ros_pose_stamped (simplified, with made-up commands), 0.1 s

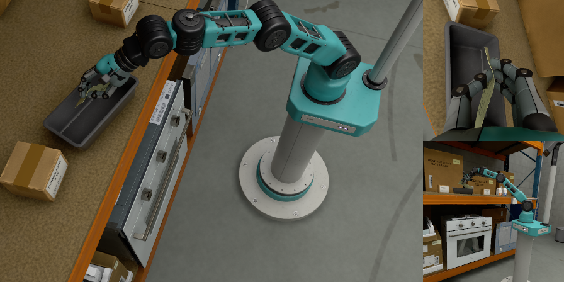R 496 -599 1281, 47 -66 -59, -26 -74 62, 0, tips 0 -8 121, 19 2 122, 0 6 123, -19 1 122. Camera 991 -156 2175, -45 -11 -89, -28 96 2
pose: {position: {x: 0.4963, y: -0.5991, z: 1.2813}, orientation: {x: 0.891, y: -0.036, z: 0.276, w: 0.358}}
gripper: {position: 0.0000}
thumb: {thumb_x: 0.0000, thumb_y: -0.0077, thumb_z: 0.1214}
index: {index_x: 0.0193, index_y: 0.0022, index_z: 0.1225}
middle: {middle_x: 0.0000, middle_y: 0.0056, middle_z: 0.1234}
ring: {ring_x: -0.0193, ring_y: 0.0010, ring_z: 0.1225}

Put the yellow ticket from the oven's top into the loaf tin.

pose: {position: {x: 0.5005, y: -0.6095, z: 1.2552}, orientation: {x: 0.896, y: -0.051, z: 0.278, w: 0.344}}
thumb: {thumb_x: 0.0000, thumb_y: -0.0017, thumb_z: 0.1186}
index: {index_x: 0.0193, index_y: 0.0006, index_z: 0.1217}
middle: {middle_x: 0.0000, middle_y: 0.0018, middle_z: 0.1218}
ring: {ring_x: -0.0193, ring_y: -0.0009, ring_z: 0.1215}
